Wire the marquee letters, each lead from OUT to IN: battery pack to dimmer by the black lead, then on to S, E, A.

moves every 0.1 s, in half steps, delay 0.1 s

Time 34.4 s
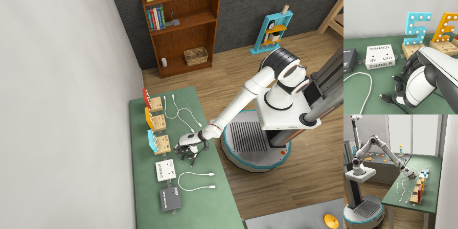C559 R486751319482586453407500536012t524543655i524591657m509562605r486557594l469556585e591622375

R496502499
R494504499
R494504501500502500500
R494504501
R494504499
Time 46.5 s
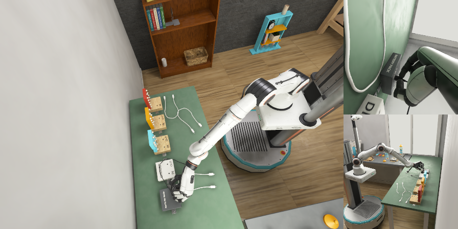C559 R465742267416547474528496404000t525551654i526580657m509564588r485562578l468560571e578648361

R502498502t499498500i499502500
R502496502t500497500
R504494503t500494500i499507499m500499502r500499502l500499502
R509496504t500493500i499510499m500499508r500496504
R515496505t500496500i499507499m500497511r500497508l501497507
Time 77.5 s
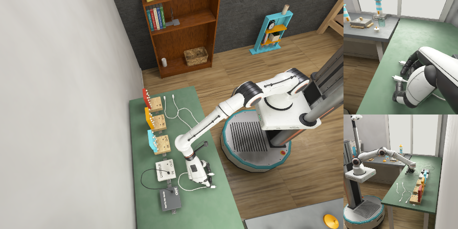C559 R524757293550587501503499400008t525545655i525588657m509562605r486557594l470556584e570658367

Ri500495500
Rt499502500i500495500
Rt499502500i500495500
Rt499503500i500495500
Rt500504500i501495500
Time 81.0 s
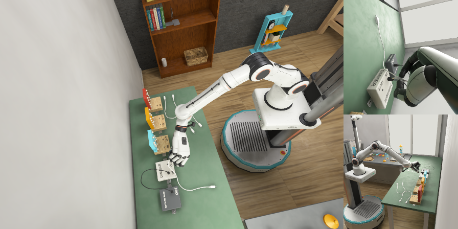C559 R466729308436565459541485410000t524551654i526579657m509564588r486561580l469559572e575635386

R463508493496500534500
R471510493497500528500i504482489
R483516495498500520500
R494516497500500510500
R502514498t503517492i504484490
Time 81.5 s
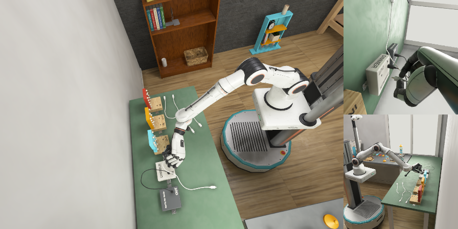C559 R458733307423549458544493410000t525551654i526579657m509564588r486561580l469559572e572640384

R502508500t502512494i502488493m500500499r499501499l500501499
R504506501t501507497i498492495r499501498
R502504500i494492496r500500499
R504502501t502508497i500492496m500500501
hold
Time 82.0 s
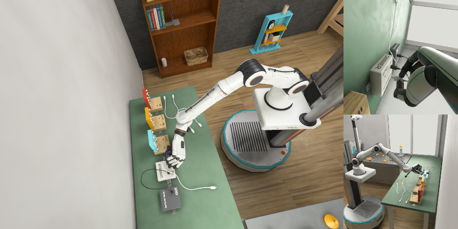C559 R458735306423549458544493410000t525551654i526579657m509564588r486562579l468560571e571641384

Rl501499501
hold
hold
hold
R500506502
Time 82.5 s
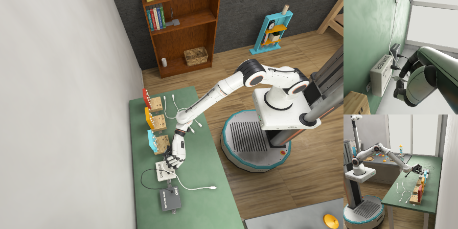C559 R458735306423549458544493410000t525551654i526579657m509564589r486561579l469559572e571641384

R499514504502500502500t502510496i502491495r499500500
R499518504
R502514502i502490495
R502512502502500500500
R502512502
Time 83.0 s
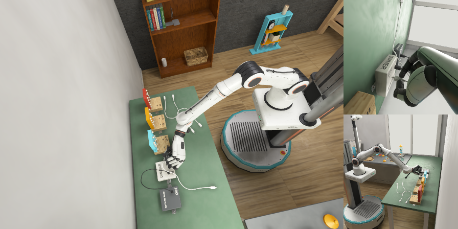C559 R458739307423549459544494410000t525551654i526579657m509564589r485561579l468559572e570644384

R502510502
R502510502
R502508502t502512495i502488494
Rt503514493i503486492
Rt503517492i503484491
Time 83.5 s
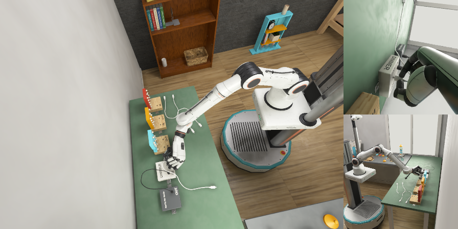C559 R458741307423549459544495410000t525551654i527579657m509564589r485561579l468559572e569645383

Rt503519491i503482489
Rt503520490i502480488
Rt504522489i504479487
hold
hold
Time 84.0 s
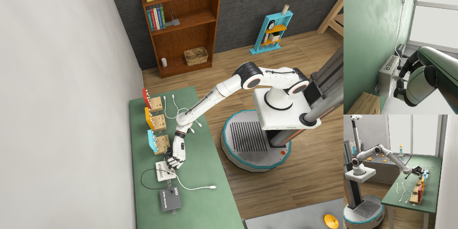C559 R458741307423549459544495410000t525551654i527579657m509564589r485561579l468559572e569645383

hold
R499504504
R499508504
R501510504
R501512504
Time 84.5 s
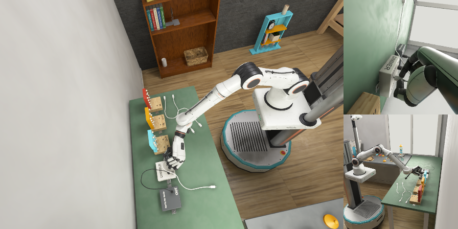C559 R458741307423549459544495410000t525551654i526579657m509564589r485561579l468559572e569645383

R501514504
R501516504
R501520504
R501522504500500500500
R499516504
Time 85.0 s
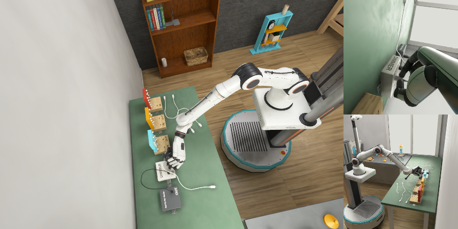C559 R458743307423549459544494411000t524551654i526579657m509564589r485561579l468559572e569646383

hold
hold
R501504504
R502496502
R502494502
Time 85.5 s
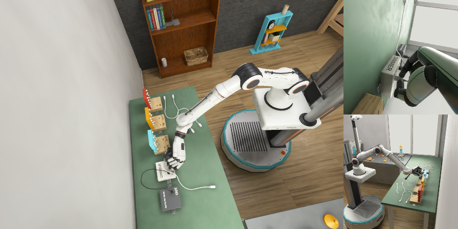C559 R458743307423549459544494410000t524551654i526579657m509564589r485561579l468559572e569646383

hold
hold
Rt503511495i502489494
R502498502t499500500i500499500l500500501
R502498502498500500500t500499500i500501500l500500501
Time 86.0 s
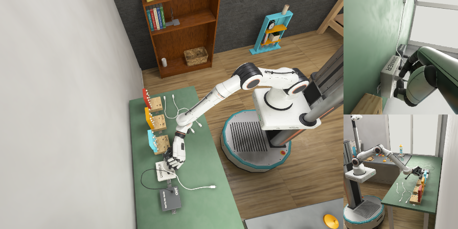C559 R458742307423549459544495410000t525551654i527580657m509564589r485561579l468559572e569645383

R502498502t499498500i499502500l501500500
R502496502t500498500i500502500l501500500
R504496503t500497500i500502500
R506496503t500492500i499510499m500498506r501497504l501498503
R511496506t500494500i498508499m500497510r501496505l501498504
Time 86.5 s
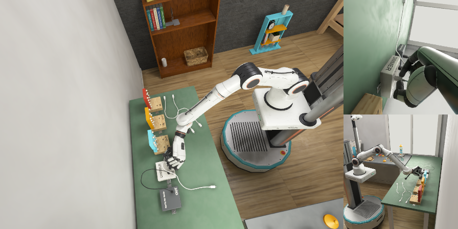C559 R458742307423549459544494410007t524546654i526585657m509564590r485560580l468559573e569645384

R519492509t500497500m500497511r500498509l501497508
R526486515m500500509r500499507l501499505
R535476521m500501506r500500504
R544466524m500500503r500500503l501500502
R559456521500500488500m500500502r500500503l500500502
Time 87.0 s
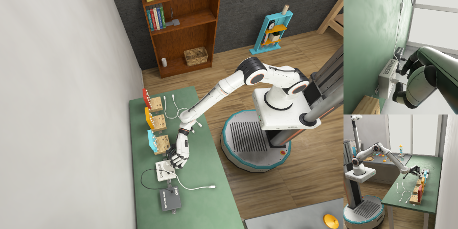C559 R466738311423549459544494410012t524543654i524591656m509562604r486558590l469556581e574636386

R570452515501502472500r500500503l500500502
R571460499504502456500r500500503l500500502
R569474480506500446500l501500502
R561488468508500445500
R556494461510500445500l501499501
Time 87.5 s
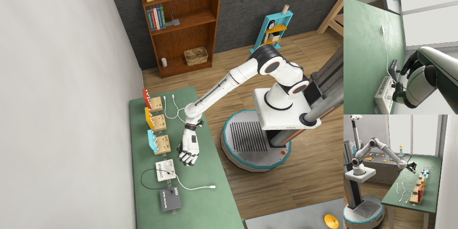C559 R485731309446575462538481409012t524543654i524591656m509561605r486557594l470556584e583625386

R555500457512500445500
R553502453516502446500
R552504450518504446500
R554508449518504446500
R554512447519506449500
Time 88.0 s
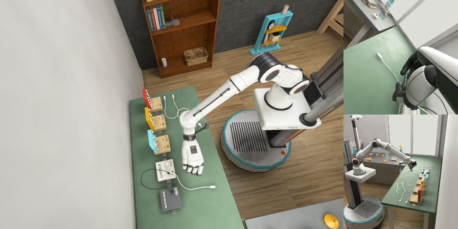C559 R502734296490597476525479406012t524543654i524591656m509561605r486557594l470555585e580632377

R555516445521506449500
R552520446521508449500
R552526450523510449500
R549528456523512453500
R541532463519514461500
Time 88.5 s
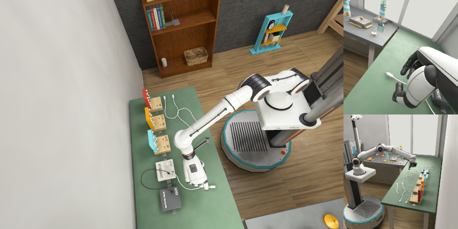C559 R518741283535594497510492401012t524543654i524591656m509561605r486557594l470555585e573652365

R529534473516514470500
R522536480510510477500
R512532488504506489500
R505528495
R500516498
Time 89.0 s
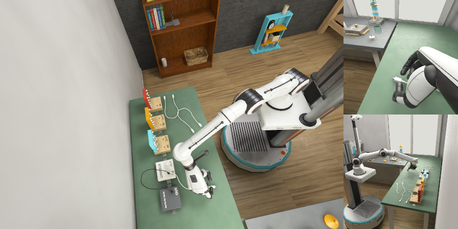C559 R523749278550586501502500400012t524543654i524591656m509561605r486557594l470555585e571665361

R500510498
R500502500
hold
hold
hold
R502498500
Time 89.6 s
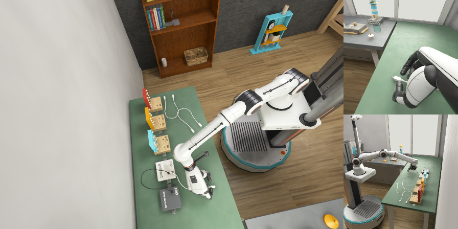C559 R523751278550587501502500400012t524543654i524591656m509561605r486557594l470555585e570666360

R504500499
R507502497
R507502495
R507502495
R507502495
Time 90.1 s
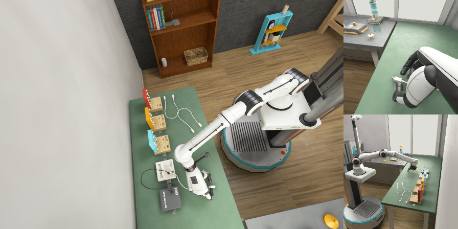C559 R524752277550587501502500400012t524543654i524591656m509561605r486557594l470555585e571666360

R507504497
R504504499
R502506498
R502506498
R502506498
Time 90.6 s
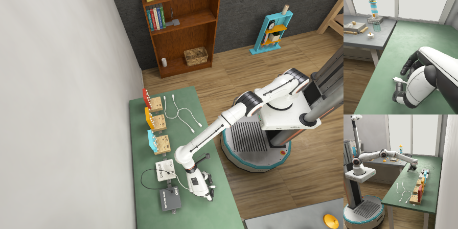C559 R525754276550587501502500400012t524543654i524591656m509561605r486557594l470555585e571668359

R502504500
R502504500
R502506502
R502508502
R502508502
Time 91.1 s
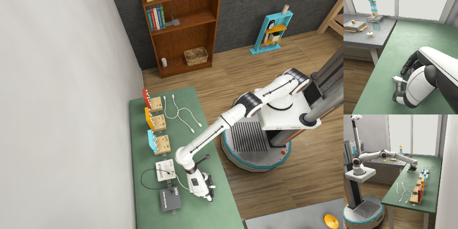C559 R525756275550587501502500400012t524543654i524591656m509561605r486557594l470555585e571669359

R502506502
R502498502
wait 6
Rt500502500i500498500
Rt500504500i501495500
Rt500504500
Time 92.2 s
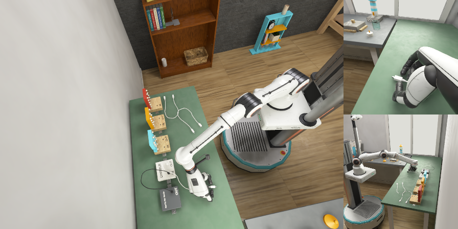C559 R524757275550587501502500400009t525545654i525589656m509561605r486557594l470555585e570670359

Rt500503500i501495500
Ri500495500
Rt499502500
Rt499503500i500495500
Rt500503500i501495500
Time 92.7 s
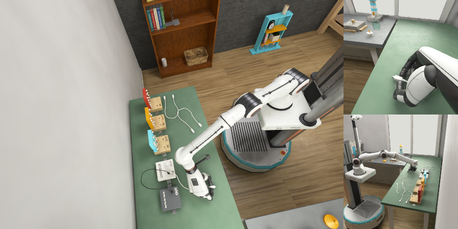C559 R524757275550587501502500400002t524549654i526582657m509561605r486557594l470555585e570670359

Rt500504500i501495500
Rt500501499i500499499r500500499
Rt500504498i500497497m500500497r500500496l500501497
Rt501505497i501495496m500499495l501500496
Rt500503499i500497498m500500495r500500496l501501496
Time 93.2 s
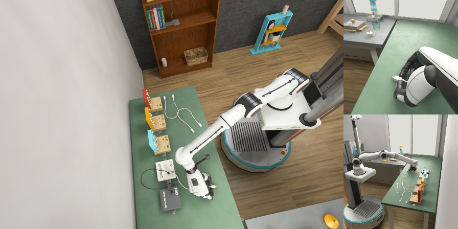C559 R524757275550587501502500400000t525550654i526580656m509561602r486557591l470556582e570670359

Ri500497499m500500495r500500496l501501496
Rm500500495r500500496
Rm500500496r500501496l500501497
Rm500501496r500501496l500501497
Rt501503499i501496498
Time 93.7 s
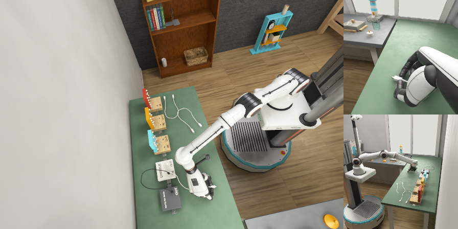C559 R524757275550587501502500400000t524550654i526580656m509562595r486558585l470557576e570670359

R502494500t501506498i501493497m500501498r499502498
R502488502t501508497i502492496m500501498r499502498l500501498
R502478502500498502500i502492496m500501497r499501497
R497470506497498504500t501508497r500501497l500501498
R486460512494496513500m500501498r500502498
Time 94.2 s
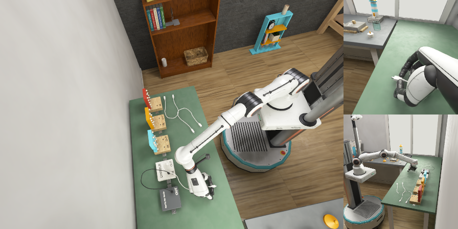C559 R524753276549587501503499400000t525551654i527579656m509564590r486560581l469559573e571667359

R471454523490494521500
R455448537486492530500t501509497i501491496l500500499
R442452550483492538500t501508497r500500499
R429454564482494543500t501509496
R424460574481496547500t501508497
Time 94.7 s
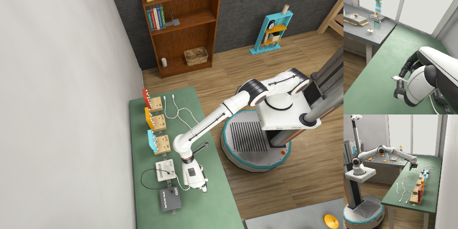C559 R506741288517598489512487402000t524551654i526579657m509564589r486561579l469559572e573649368

R421466575481496549500t502509496
R421472579483498550500t501508497m500500499
R421476579485500550500
R422478581487500550500
R422480581488500553500t502510496i502490495
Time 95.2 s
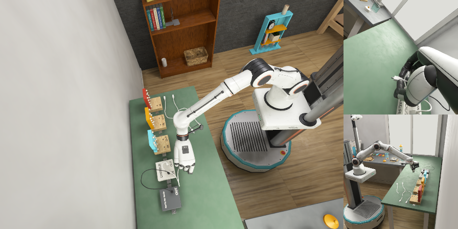C559 R484735306476594475520479404000t524551654i526579657m509564589r486561579l469559572e576635382

R425484580490502553500t502512495i502488493
R430488575493502550500t502514494i502486492
R437490568494504546500t503515493i503485491
R445494559496504544500
R450496552498504542500
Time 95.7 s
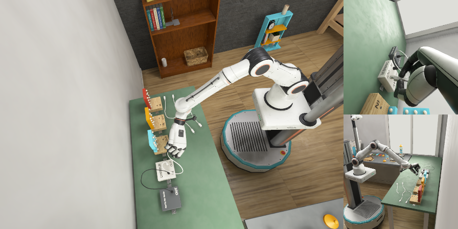C559 R463731325438572469526483405000t525552654i529579657m510564589r486561579l469559572e576631391

R457498545499504538500t503517492i501483490
R465502538500502535500t502515493i499484491
R472506530501502531500t503517492i503483490
R480510523502502525500t503518491i504482489
R490514512501502514500
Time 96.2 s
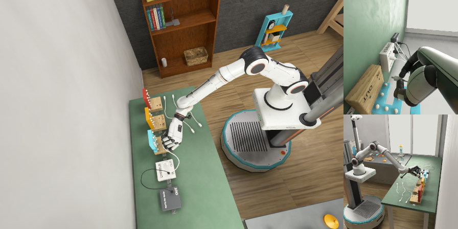C559 R453731334419550471528491405000t524551654i526579657m510564588r486561579l469559572e574634395

R497518506501500506500t503514493i503485491r499501499
R502516502t501511495i502488494m500500499r499501498l500501499
R502510500t501509496i502490495
R502504500r500500499l501500500
Rm500500501r500500501
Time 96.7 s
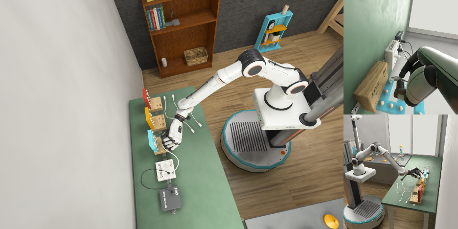C559 R452735335417548471528492404000t524551654i526579657m510564588r485562578l468560571e572636395

hold
hold
R502504500500500498500t501510496i502489495
R502512500i502489494
R502516500500502498500t501511495
R502516502502502498500t502511495
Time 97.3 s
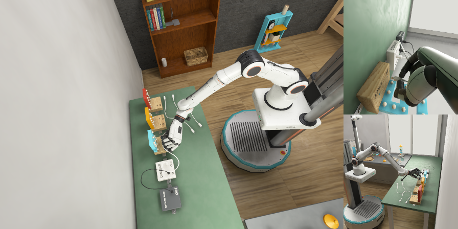C559 R452738335418550472528492404000t524551654i526579657m510564589r485561579l469559572e571638395

R502512502502500498500
R502512502
R502510500
R502510500
R502508502t502513494i503486493
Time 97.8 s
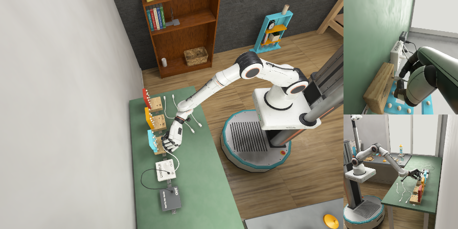C559 R452741334418550472528493404000t524551654i526579657m510564589r485561579l469559572e570639394

Rt502515493i503484491
R502504502t503518492i503482490
Rt504520490i504480488
Rt504522489i503477486
R501506506496500499500
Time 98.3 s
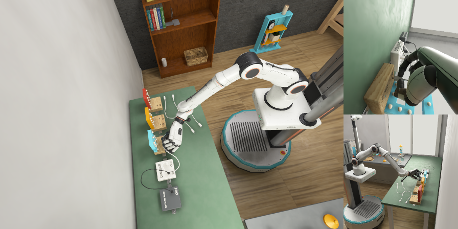C559 R452741334418551472528493404000t523553654i528580657m510564589r485561579l469559572e570640394

R499506506494500499500
R499506508t505522489
R499510506
R499512506
R499514506
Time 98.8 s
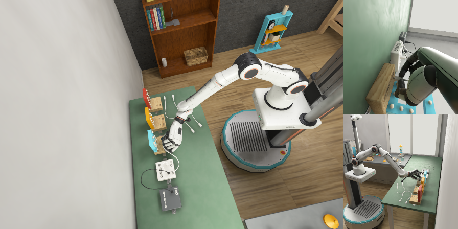C559 R452742335419550471528490405000t522553654i527580658m510564589r485561579l469559572e569641395

R499516506
R499518506
R501520506
R501518506
hold
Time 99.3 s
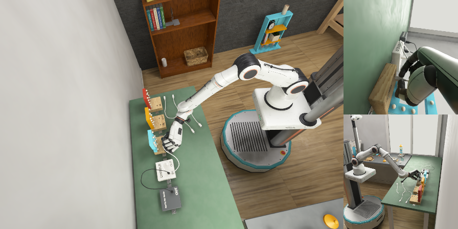C559 R452743335418550471528490405000t522553654i527580658m510564589r485561579l469559572e569642395

hold
R502504502
R502494500
R502494500500500500500
hold
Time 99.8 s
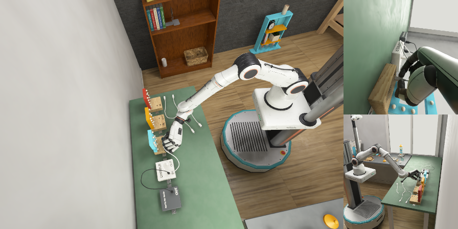C559 R452743335419551471528490404000t522553654i527580658m510564589r485561579l469559572e569641395

R502494502
hold
Rl500500501
R502496502500500500500t504515492i502484489m500499504r500499502l501499502
R502498502t503501498i500498495m499497510r500498506l501498504
Rt502491501i498509498m499499509r501495510l501497510
R504496501t502490502i498511500m500498511r500497511l501498506
R506496501t501490502i498511501m500500507
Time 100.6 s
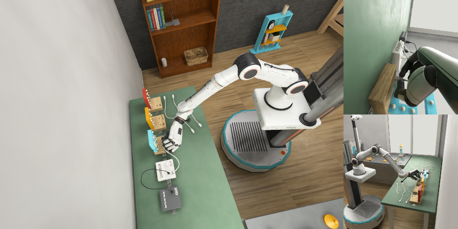C559 R452742335419550471528490404004t524548654i526585655m509562598r486557588l469556580e569641395

Rt500496500i499504501m500499504r500500503l501500502
R506498503t500500499m500501502r500500502
R509498504i500499500l500500502
R517496507l500500502
R523490508
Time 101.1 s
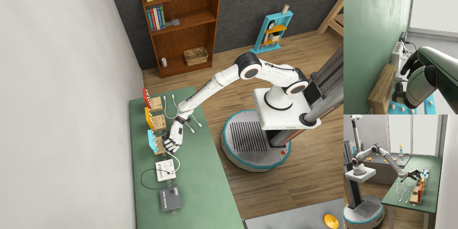C559 R454742335419551471528490404013t524542655i524592657m509562605r486557594l469556583e570639395

R528482511
R534478514l501499501
R542466516i500499500
R550456517
R558446519502500500500
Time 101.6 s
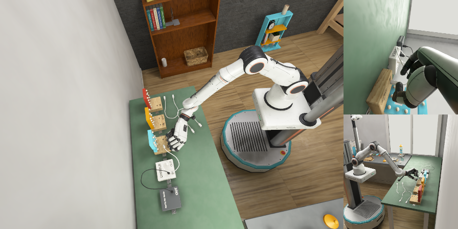C559 R463736338419550471528490404012t524543655i525591657m509562605r486557594l470555585e578629397

R560444519504500499500
R553446512506500499500
R544452504508500501500
R533460496510500502500
R523466494510500502500
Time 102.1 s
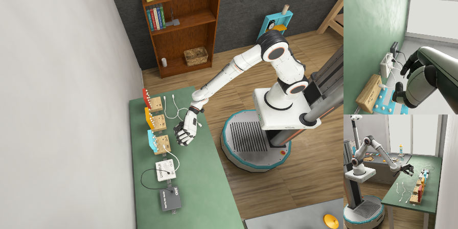C559 R476723341418551474527495404012t524543654i525591657m509562605r486557594l470555585e592615398

R516474493508500501500
R509482494
R507490497502500500500
hold
hold
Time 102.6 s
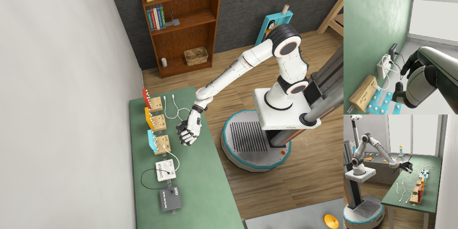C559 R479718340417551477527500404012t524543654i525591657m509562605r486557594l470555585e597612397

hold
B504502500
B514506500
B524511500
B526512500
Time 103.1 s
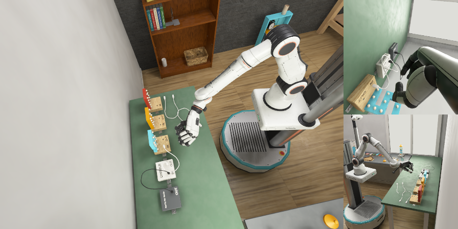C559 R472718337417551477527500404012t524543654i525591657m509562605r486557594l470555585e591612395

B518509500
hold
hold
hold
hold
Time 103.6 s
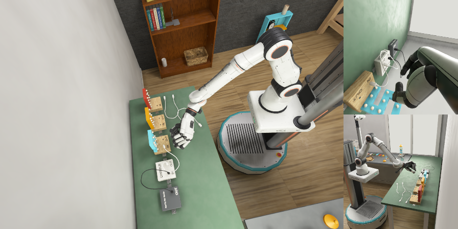C559 R470718336417551477527500404012t524543654i525591657m509562605r486557594l470555585e587612393

hold
hold
hold
R499496508499506496500
R493494515497514491500
